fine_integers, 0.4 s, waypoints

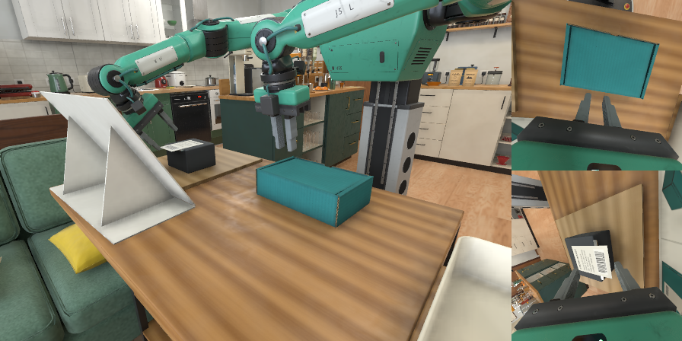R 679 -285 125, -61 -8 -79, 78 9 -61, 67. L 550 95 153, -17 -1 -99, -10 100 1, 22. Base. Camera 957 504 303, -58 -74 -35, -78 62 -2
67871,-28521,12510,-17413,-19670,6832,6710,54986,9478,15258,1479,-29654,8,2239,0,0,0

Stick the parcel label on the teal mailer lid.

66964,-28675,10636,-17424,-19674,6816,2301,55049,9380,15240,1479,-29656,4,2239,74,-38,1
